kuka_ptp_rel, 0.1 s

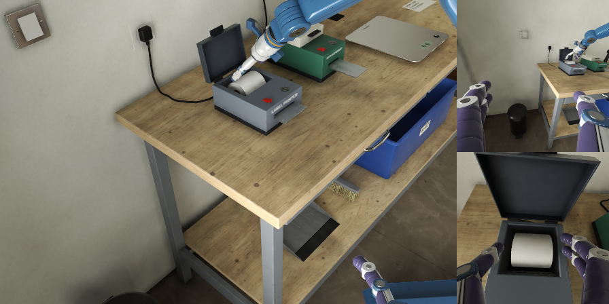R joints 149 17 85 -59 -41 155, 680 -441 1040, 45 -46 -77, -64 -76 8, 93, tips 0 -57 146, 12 52 146, -12 56 147. L joints 167 59 93 30 -50 -15, 605 323 1128, 57 -80 -18, -82 -57 -4, 126, tips 0 75 145, 12 -74 147, -12 -74 147. Torso joints 630. Camera 701 655 1680, 4 -75 -66, -100 1 -7

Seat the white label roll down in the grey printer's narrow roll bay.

R: PTP_REL {A1 1.94, A2 -0.85, A3 0.10, A4 2.01, A5 -1.51, A6 -1.66}
R: GRIP(92.2)
L: PTP_REL {A1 -0.13, A2 -0.12, A3 -0.06, A4 0.18, A5 -0.05, A6 -0.11}
